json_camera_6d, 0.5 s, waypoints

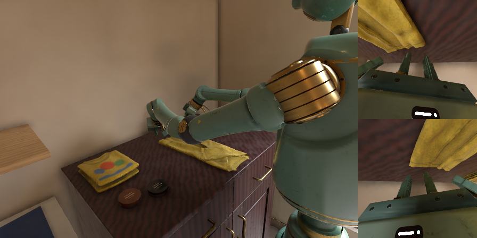R 17 26 1148, -53 77 36, -16 32 -93, 32. L -94 71 1046, 0 55 83, -99 13 -9, 31. Base. Camera 487, -6 -94 -35
{"right": {"position": [0.017, 0.026, 1.148], "rotation": [0.831, 0.555, 0.049, -0.161, 0.323, -0.932], "gripper": 0.032}, "left": {"position": [-0.094, 0.071, 1.046], "rotation": [0.157, 0.823, -0.546, -0.988, 0.128, -0.090], "gripper": 0.031}, "base": [0.000, 0.000, 0.000]}

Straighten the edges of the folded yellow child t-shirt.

{"right": {"position": [0.008, 0.052, 1.176], "rotation": [0.736, 0.676, -0.025, -0.296, 0.289, -0.910], "gripper": 0.032}, "left": {"position": [-0.109, 0.101, 1.067], "rotation": [0.273, 0.864, -0.423, -0.958, 0.203, -0.204], "gripper": 0.031}, "base": [0.000, -0.001, 0.000]}
